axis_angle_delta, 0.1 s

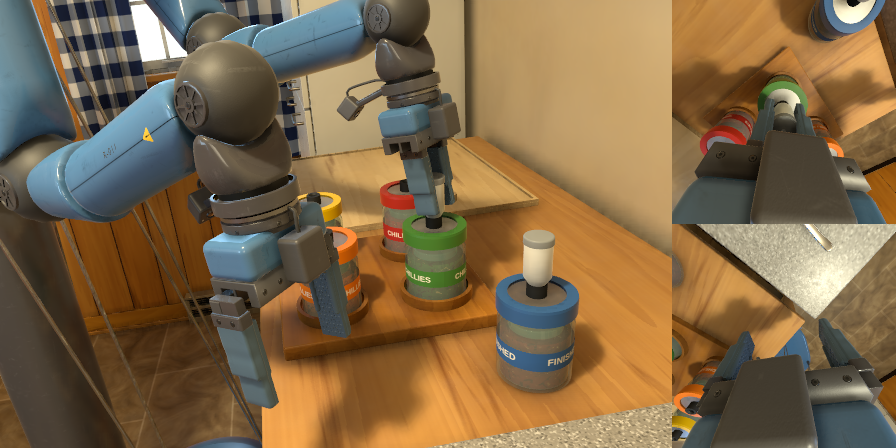R 369 -430 125, 11 -8 -99, -60 -80 0, 94. L 536 -184 154, 14 -13 -98, -66 -75 0, 28. Base. Camera 416 -825 410, -1 92 -39, 99 -4 -10

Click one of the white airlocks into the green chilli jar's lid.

right position: 0.1 0.0 0.0
left position: 0.0 0.1 -0.1; rotation: 0.85 0.53 -0.02 0.6; gripper: 4.5
base: 0.0 0.0 0.0
